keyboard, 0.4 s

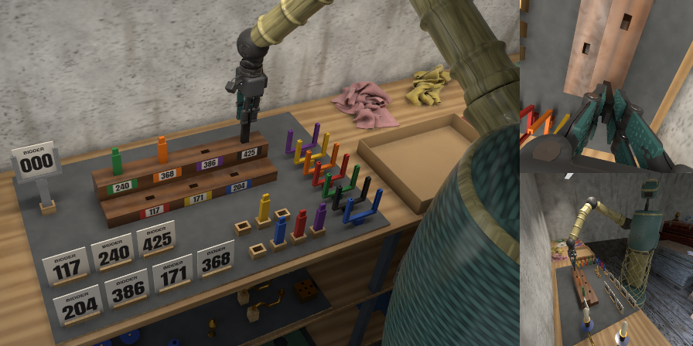R 35 921 1301, -1 100 1, -46 -1 89, 13. Base. Camera 1121, 5 66 75, 100 -8 0

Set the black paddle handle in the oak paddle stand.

> a1 f25 x13
